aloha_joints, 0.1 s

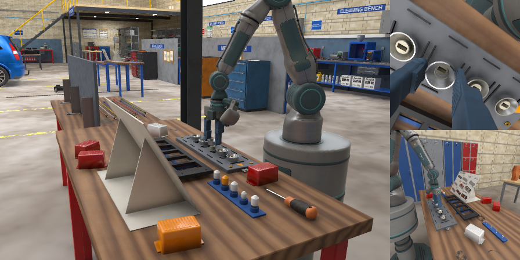R joints 30 15 139 0 26 -40, 331 -172 913, 0 0 -100, -19 98 0, 46. Torso joints 173. Base. Camera 1073 883 1301, -50 -83 -25, -86 51 1
[0.517, 0.263, 2.421, -0.009, 0.453, -0.700, 0.51, 0.173, 0.000, 0.000, 0.000]

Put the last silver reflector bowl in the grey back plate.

[0.520, 0.275, 2.424, -0.009, 0.438, -0.701, 0.42, 0.173, 0.000, 0.000, 0.000]
